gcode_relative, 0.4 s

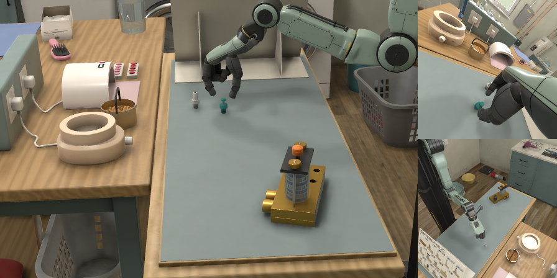R 497 -255 77, 0 0 -100, 77 -64 0, 23, tips 20 27 149, 20 86 150, 8 52 90, -13 48 79. Base. Camera 1059 1447 808, -26 -86 -44, -95 31 -3

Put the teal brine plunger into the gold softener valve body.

G91 G1 X0.7 Y0.7 Z-17.3 A0.0 B0.2 C0.0 S11.9
M100 (thumb) 0.2 5.9 0.1
M100 (index) 0.2 -6.8 0.1
